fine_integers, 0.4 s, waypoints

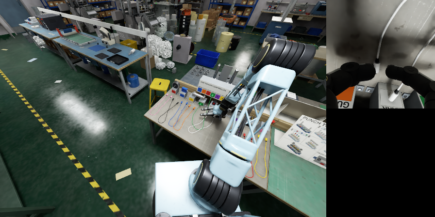R 625 -328 47, 22 -3 -98, 36 93 5, 14, tips 0 -20 158, 30 125 157, 0 18 160, -30 125 157. Base. Camera 18 199 901, 65 -3 -76, -5 -100 0
62456,-32801,4741,5478,28684,122,1446,0,-2000,15758,3034,12478,15695,0,1776,16037,-3034,12463,15694,0,0,0

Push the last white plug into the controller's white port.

62682,-33207,585,5389,28652,126,1431,0,-1972,15785,3034,12410,15712,0,1786,16004,-3034,12514,15667,45,-1,-5
